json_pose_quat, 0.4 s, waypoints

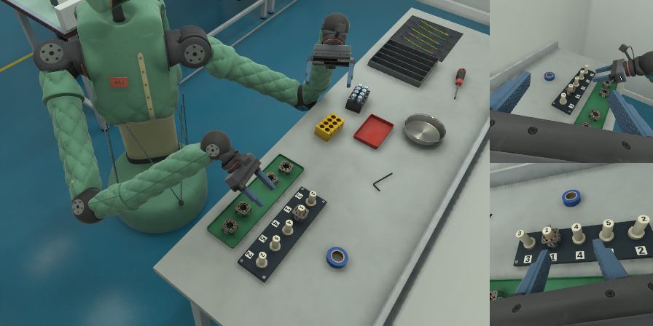R 740 360 129, 57 59 -57, 72 -69 0, 60. L 518 602 337, 87 -39 -29, -44 -89 -13, 110. Camera 1376 124 1098, -61 16 -77, 23 97 2
{"right": {"position": [0.740, 0.360, 0.129], "rotation": [0.180, -0.815, -0.348, -0.426], "gripper": 0.060}, "left": {"position": [0.518, 0.602, 0.337], "rotation": [0.086, 0.773, -0.222, 0.588], "gripper": 0.110}}

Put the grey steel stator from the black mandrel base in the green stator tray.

{"right": {"position": [0.728, 0.439, 0.085], "rotation": [0.139, -0.857, -0.306, -0.390]}, "left": {"rotation": [0.086, 0.773, -0.223, 0.588]}}
